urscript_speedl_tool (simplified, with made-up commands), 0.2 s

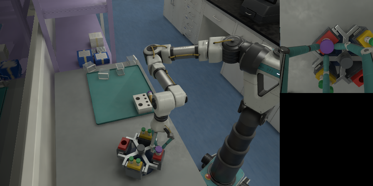R 94 892 608, 0 100 -5, -100 0 6, 31, tips 0 -24 199, 22 14 200, -14 8 198. Base. Camera 1054, 1 66 75, 100 -1 0

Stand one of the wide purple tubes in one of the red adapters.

speedl(in_tool([0.000, 0.000, 0.000, 0.00, 0.00, 0.00]), a=5)
rq_move(205)
set_thumb([0.000, -0.015, 0.000])
set_index([0.009, 0.007, -0.003])
set_middle([-0.011, 0.005, 0.000])
set_base([0.000, 0.000, 0.00])
